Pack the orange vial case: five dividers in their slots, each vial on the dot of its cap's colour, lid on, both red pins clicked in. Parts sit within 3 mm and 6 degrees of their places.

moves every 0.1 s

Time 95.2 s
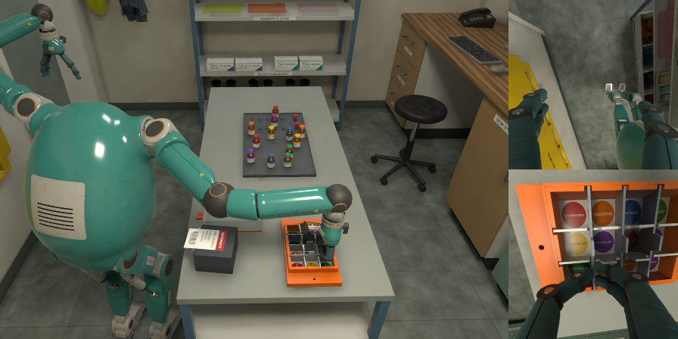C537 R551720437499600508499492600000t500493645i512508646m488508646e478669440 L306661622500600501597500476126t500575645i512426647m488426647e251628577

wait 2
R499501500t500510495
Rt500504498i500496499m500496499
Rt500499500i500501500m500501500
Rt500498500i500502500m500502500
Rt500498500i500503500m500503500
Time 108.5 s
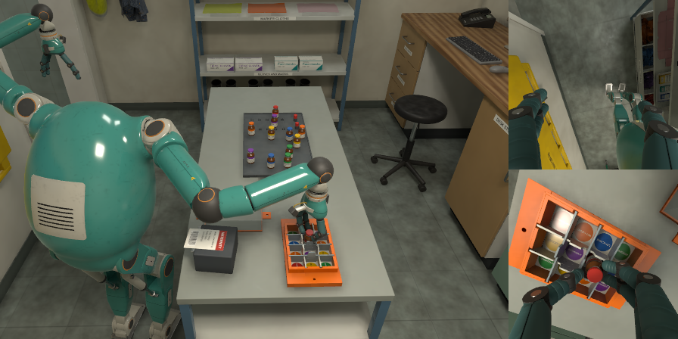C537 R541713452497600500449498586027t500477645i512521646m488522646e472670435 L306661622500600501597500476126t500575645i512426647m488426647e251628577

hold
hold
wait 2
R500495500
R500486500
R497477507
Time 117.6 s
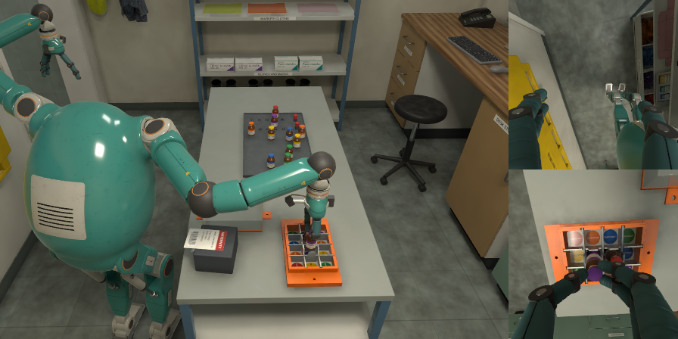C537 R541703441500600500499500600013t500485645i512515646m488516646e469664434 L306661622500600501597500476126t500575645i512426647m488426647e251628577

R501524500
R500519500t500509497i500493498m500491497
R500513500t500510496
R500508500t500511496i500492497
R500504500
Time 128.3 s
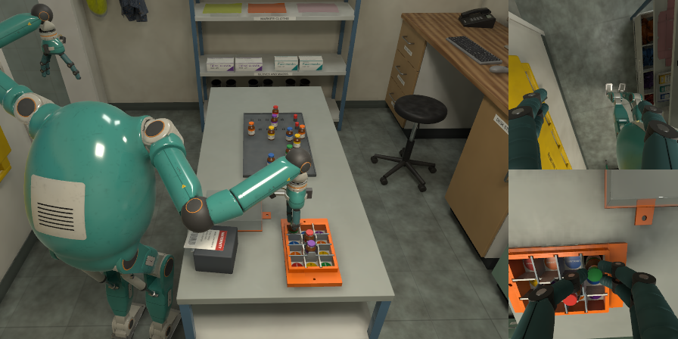C537 R530713462501600501498499600014t500484645i512515646m488516647e464675432 L306661622500600501597500476126t500575645i512426647m488426647e251628577

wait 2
Rt500503499i500499500m500497499
Rt500501500i500499500m500499500
Rt500498500i500501500m500502500
Rt500497500i500503500m500503500
Rt500496500i500504500m500504500
Rt500495500i500506500m500505500
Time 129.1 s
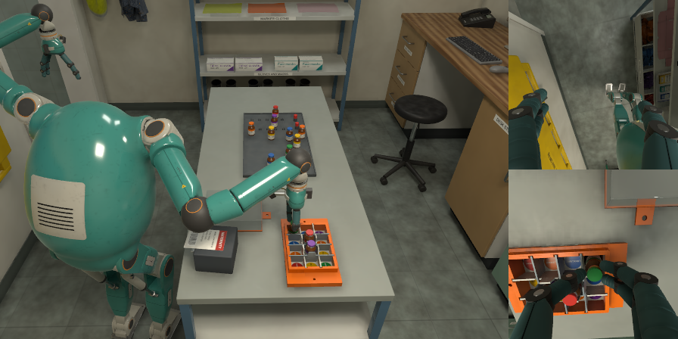C537 R530713462501600501498499600021t500480646i512518646m488520647e464674432 L306661622500600501597500476126t500575645i512426647m488426647e251628577

Ri500504500m500503500
hold
hold
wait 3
R500495500
R500486500
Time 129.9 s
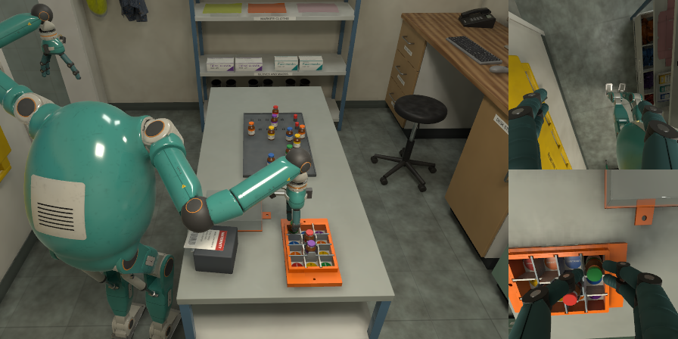C537 R530712462501600501498499600027t500477646i512521646m488522647e464674432 L306661622500600501597500476126t500575645i512426647m488426647e251628577

R499478508i500501501
R497474522e508478502
R494477537i500501500e510473503
R492487547e516482508
R492495551
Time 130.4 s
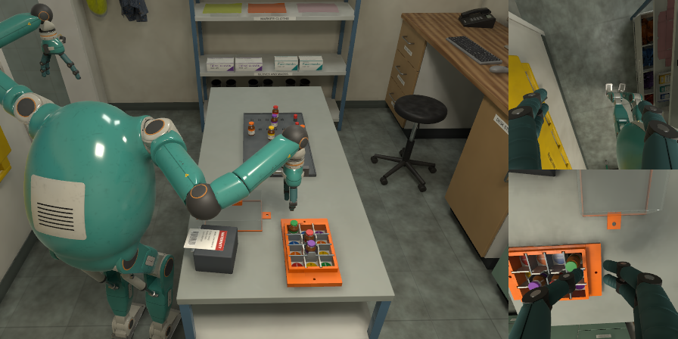C537 R528701477501600501498499600027t500477646i512522647m488522647e470664434 L306661622500600501597500476126t500575645i512426647m488426647e251628577

R493500552
R493500553
R492500553
R492500553500500501500
R492500552
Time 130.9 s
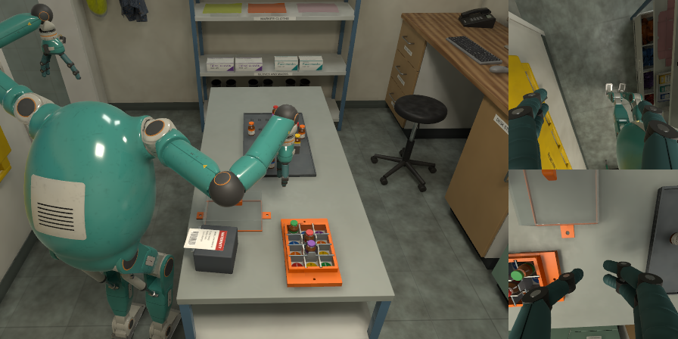C537 R524701505501600501498499600028t500477646i512522646m488522647e484662444 L306661622500600501597500476126t500575645i512426647m488426647e251628577

R492500552
R492499552
R492499553
R492500553
R492501552500500500500
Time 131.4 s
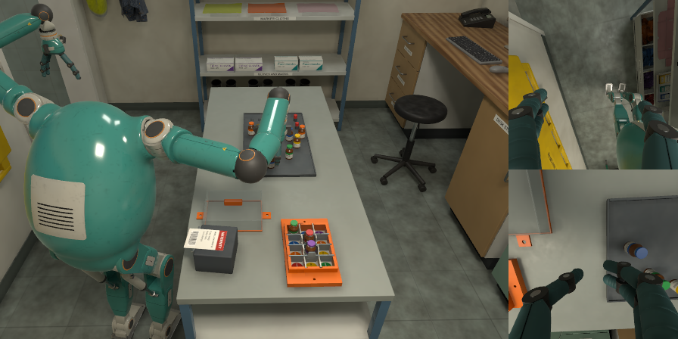C537 R520701533500600500498500600028t500477646i512522646m488522647e498656463 L306661622500600501597500476126t500575645i512426647m488426647e251628577

R492504551
R493507544
R495511531
R498510517
R500505506
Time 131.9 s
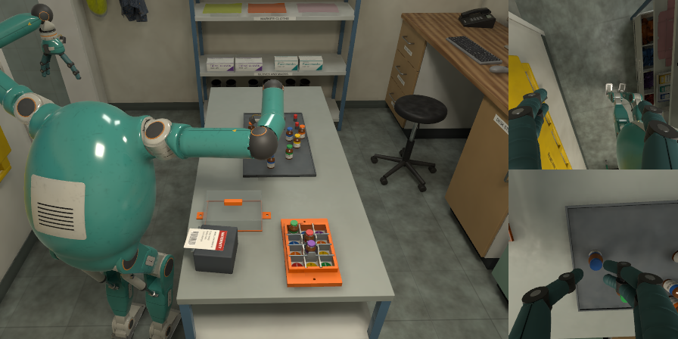C537 R516705553500600500498500600028t500477646i512522646m488522647e505651479 L306661622500600501597500476126t500575645i512426647m488426647e251628577

R500501501
hold
hold
R500509500
R499517500500500501500
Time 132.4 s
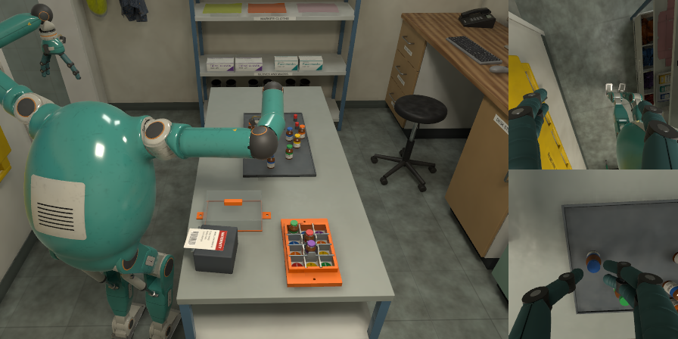C537 R516707553500600500498500600028t500477646i512522646m488522647e505651479 L306661622500600501597500476126t500575645i512426647m488426647e251628577

R499518499
R499514500
R500508500
hold
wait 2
Rt500505500i500495500m500494500
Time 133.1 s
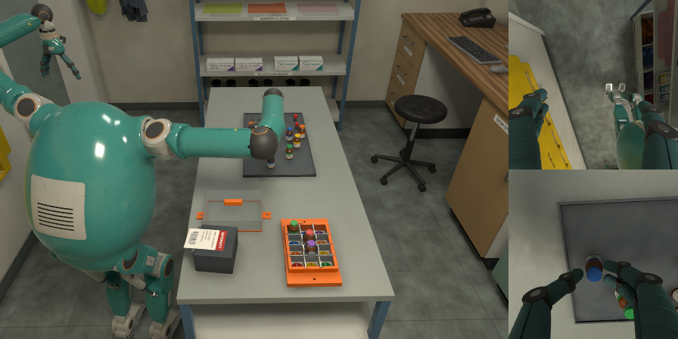C537 R516713553500600500498500600028t500477646i512522646m488522647e505651479 L306661622500600501597500476126t500575645i512426647m488426647e251628577

hold
Rt500505500m500494500
Rt500504500i500495500
Rt500504499i500497500m500496499
Rt500507497i500495498m500493497
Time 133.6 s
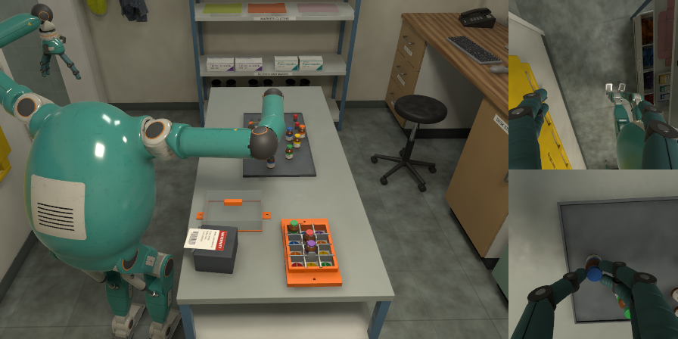C537 R516713553500600500498500600016t500483646i512516647m488516647e505651479 L306661622500600501597500476126t500575645i512426647m488426647e251628577

Rt500505498i500498499m500495498
hold
Rt500505498i500498499m500494498
Rt500507497i500496498m500493497
hold
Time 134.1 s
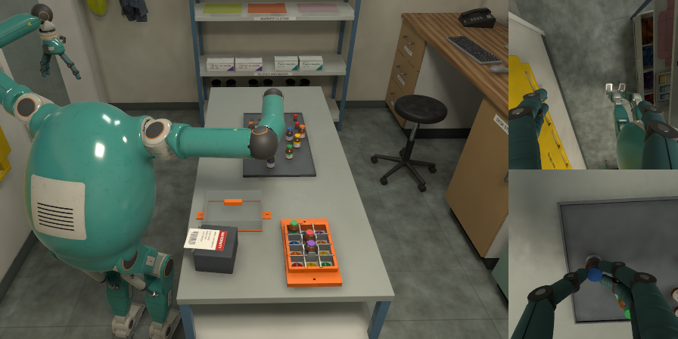C537 R516713553500600500498500600014t500484645i512515646m488516647e505651479 L306661622500600501597500476126t500575645i512426647m488426647e251628577

Rt500508497m500492497
Ri500496499
R500495500
R500487500
R500475499
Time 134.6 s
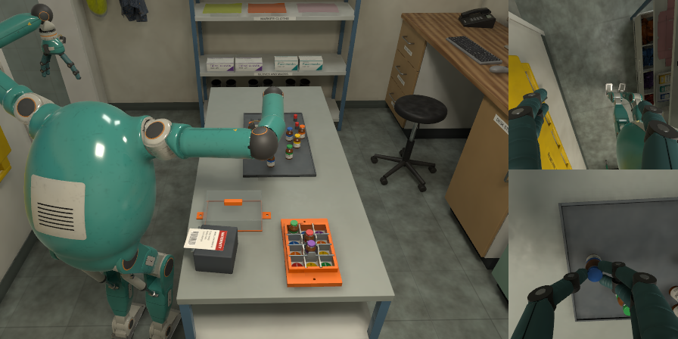C537 R516710553500600500498500600014t500484645i512515646m488515646e505651479 L306661622500600501597500476126t500575645i512426647m488426647e251628577

R500462498
R501459488
R503467473t500508497m500491497e494505481
R506479459t500510496i500494498m500490497e490509472
R507491452t500511496i500493498m500489497e486514465
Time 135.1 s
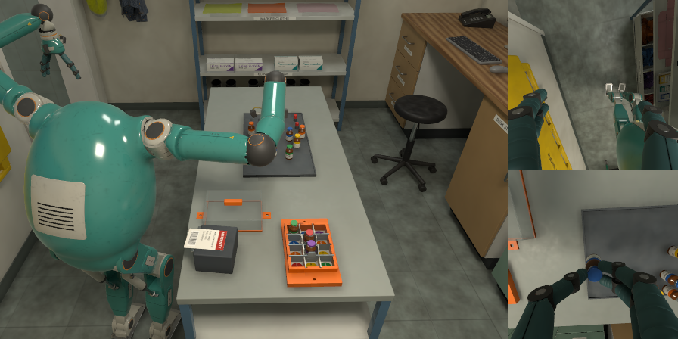C537 R517694545500600501498499600013t500484645i512515646m488515646e503654472 L306661622500600501597500476126t500575645i512426647m488426647e251628577

R507499449499500500500e481510461
R507501449t500509497i500495499m500490497e477504460
R506500449t500507498i500496499m500492497e476505464
R506500449i500497499e476509468
R507500449t500506498m500493497e475510470
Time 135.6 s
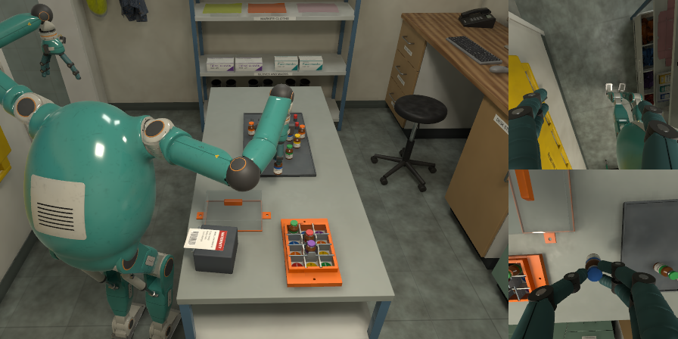C537 R521693518499600500499500600013t500484645i512515646m488515647e491659452 L306661622500600501597500476126t500575645i512426647m488426647e251628577

R507500449i500498499e472501471
R507500449t500505498m500494498e470493472
R507500449e471495476
R507500449e474502480
R507500450499500500500t500506498
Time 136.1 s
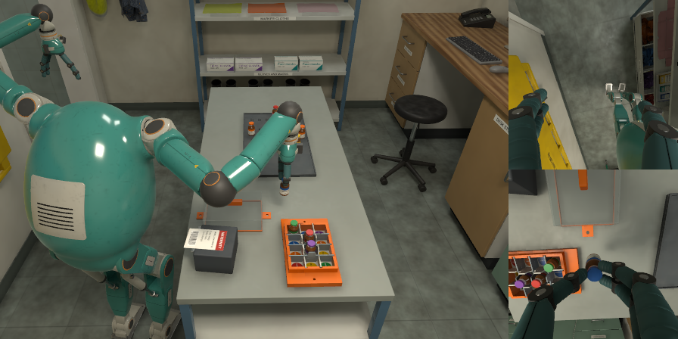C537 R524693490499600500499500600014t500484645i512515646m488515647e476659438 L306661622500600501597500476126t500575645i512426647m488426647e251628577

R507500449
R507500449
R507501450
R507503451t500507497i500497499m500493497
R506507458
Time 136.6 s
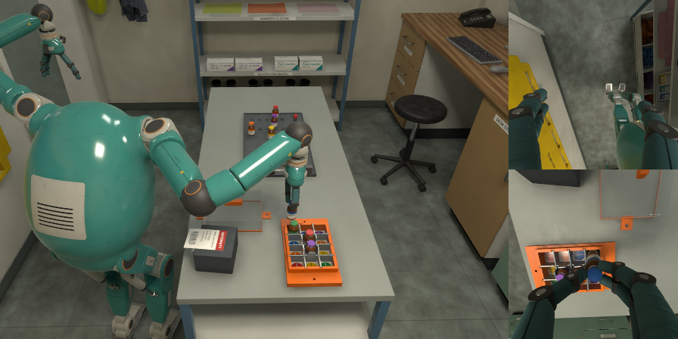C537 R529693460499600500498500600014t500484645i512515646m488515647e465661431 L306661622500600501597500476126t500575645i512426647m488426647e251628577

R504512471
R502511485
R501506495i500496499m500492498
Rt500508497m500492497
hold
